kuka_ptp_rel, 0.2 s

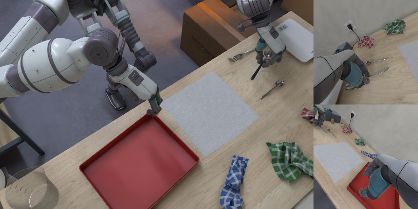R joints 113 64 -54 124 76 -83 37, 669 -234 1006, 0 0 -100, 94 34 0, 44, tips 22 26 153, 30 90 155, 6 90 154. L joints 91 51 -37 118 43 -106 61, 744 296 917, 1 0 -100, -93 -36 -1, 1, tips 21 -48 154, 30 -69 155, 6 -69 155. Torso joints 278. Base. Camera 1069 -467 1790, -41 29 -87, 58 82 0

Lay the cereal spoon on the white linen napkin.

R: GRIP(44.2)
L: PTP_REL {A1 0.27, A2 -0.85, A3 -0.38, A4 0.22, A5 -0.14, A6 -0.19, A7 -0.21}
L: GRIP(0.0)
